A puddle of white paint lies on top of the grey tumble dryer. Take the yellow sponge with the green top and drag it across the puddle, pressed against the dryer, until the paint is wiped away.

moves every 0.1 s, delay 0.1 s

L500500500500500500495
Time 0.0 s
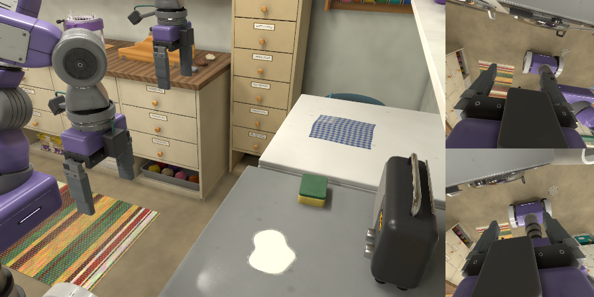C530 R452591371500600500460500408094e383512350 L473569452500600500460500408094e399506458

L508504497499498498500
L520511493498494495487
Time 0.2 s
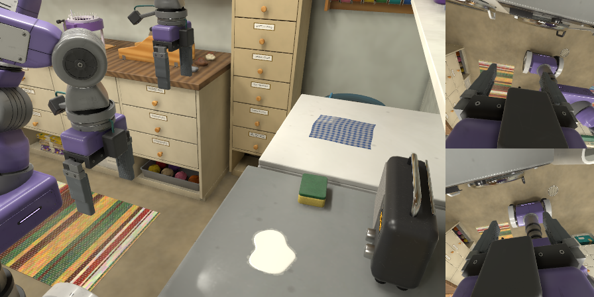C530 R452591371500600500460500408094e383512350 L474570452501600499461500408089e399506458

L533519488497490491500
L545524483496487488491
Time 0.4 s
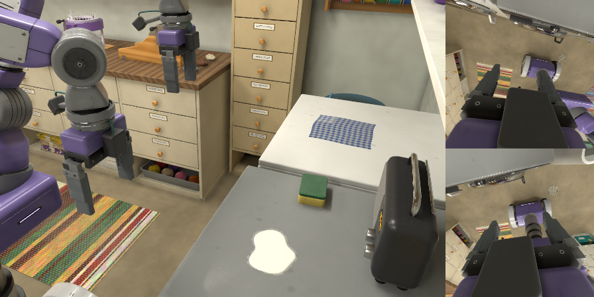C530 R452591371500600500460500408094e383512350 L479573450505600498465500406081e401507458

L551527480496485485500
L554528480497485484492
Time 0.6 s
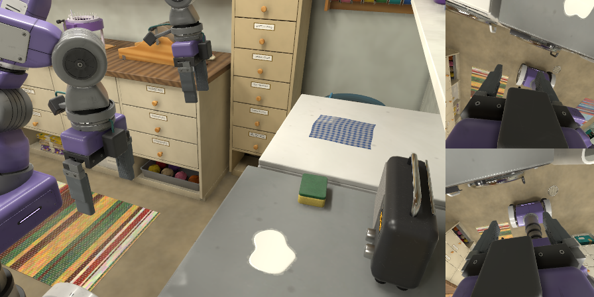C530 R452591371500600500460500408094e383512350 L489578446515599496475500403072e405509456

L554528480498485484500
L554528481498484484492
